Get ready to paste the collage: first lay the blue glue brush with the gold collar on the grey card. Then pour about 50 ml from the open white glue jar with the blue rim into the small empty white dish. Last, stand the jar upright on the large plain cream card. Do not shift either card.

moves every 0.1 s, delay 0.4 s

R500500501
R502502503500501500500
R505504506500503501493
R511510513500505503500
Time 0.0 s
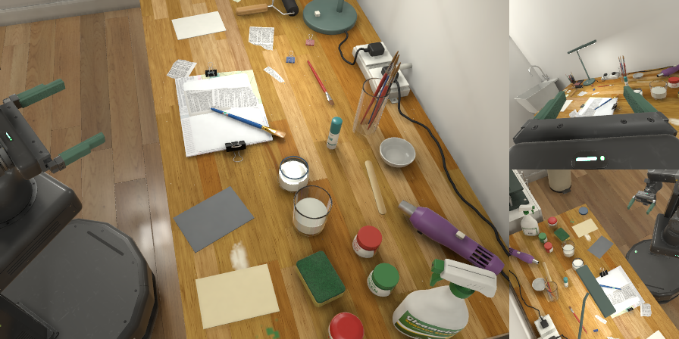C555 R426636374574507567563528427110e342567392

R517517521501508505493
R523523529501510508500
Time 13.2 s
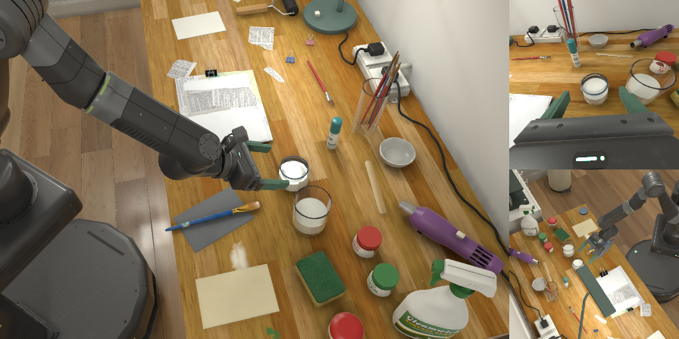C555 R510699390579553530535500406093e413588375

R514516506
R513514505
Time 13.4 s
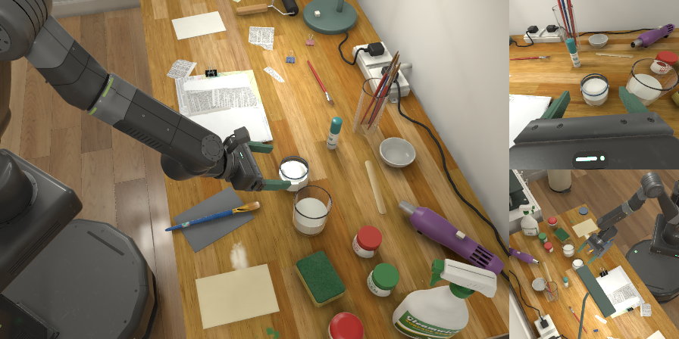C555 R511700391579553530535500406093e415589375

R512513505
R509510504
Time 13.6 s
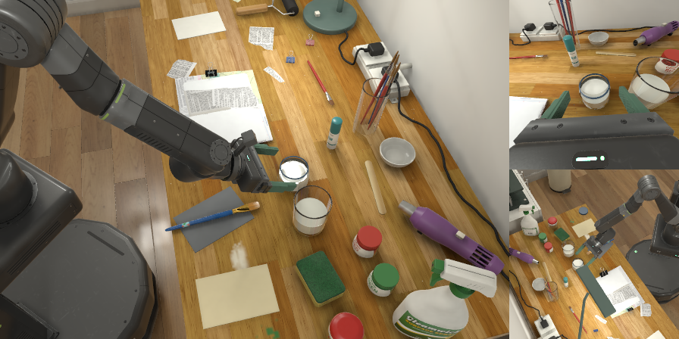C555 R515705392579553530535500406093e419593375

R507507503
R503503502
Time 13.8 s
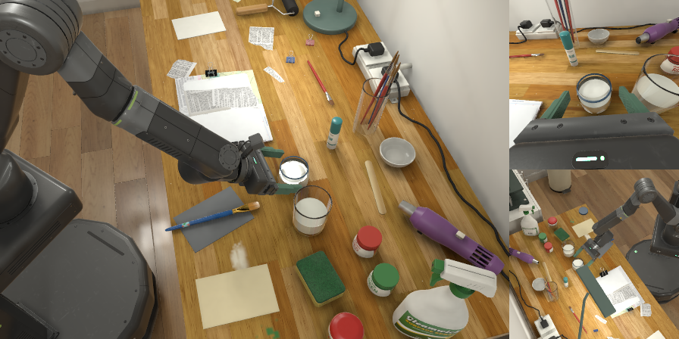C555 R518709393579553530535500406093e423596376

hold
hold
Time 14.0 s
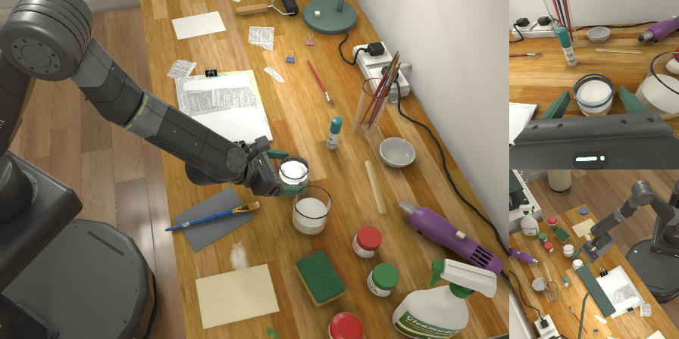C555 R521712394579553530535500406093e426599376

R499499499500500500460
R499499499500500500460
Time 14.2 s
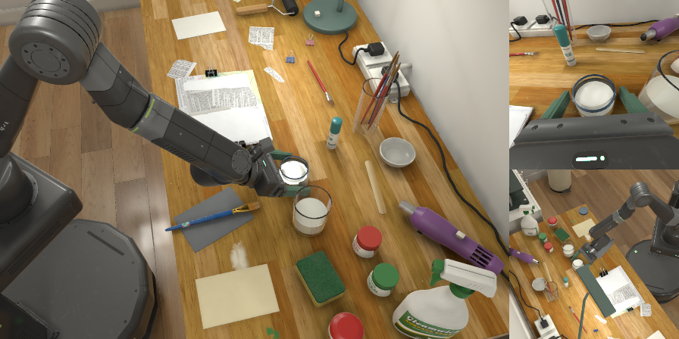C555 R523714395579553530535500406093e428601376

R499499500500500500460
hold
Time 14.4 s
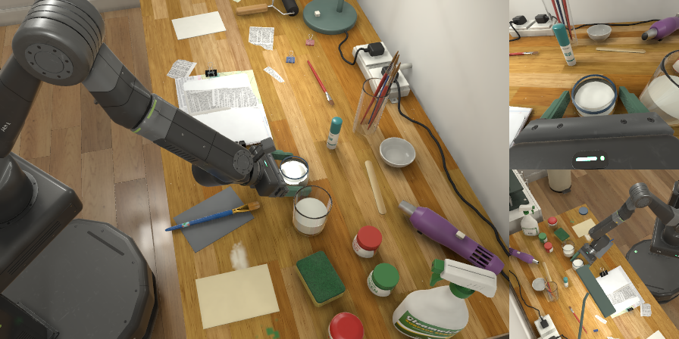C555 R523714395579553530535500406093e428601376

R499499500500500500460
R499499500500500499490
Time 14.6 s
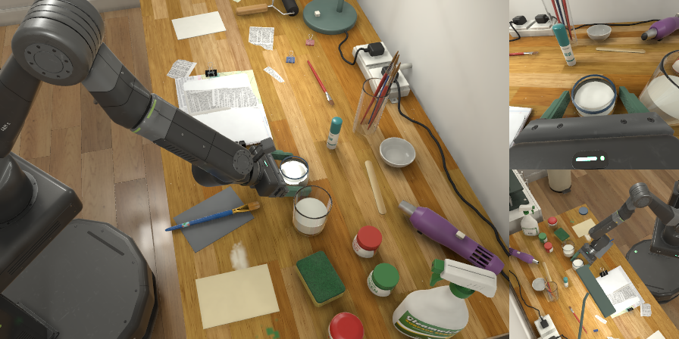C555 R523714395579553530535500406093e428601376

R499499500500500499490
R499500500500500500490
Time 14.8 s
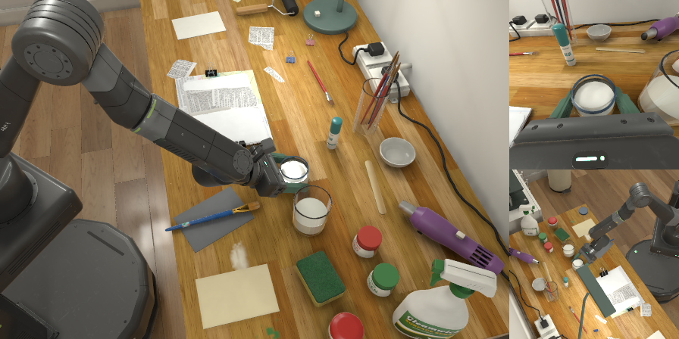C555 R523714395579553530535500406071e428601376

hold
hold
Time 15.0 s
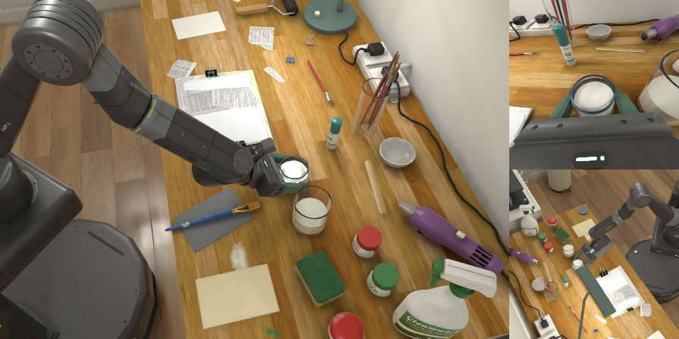C555 R523714395579553530535500406072e428601376

hold
hold
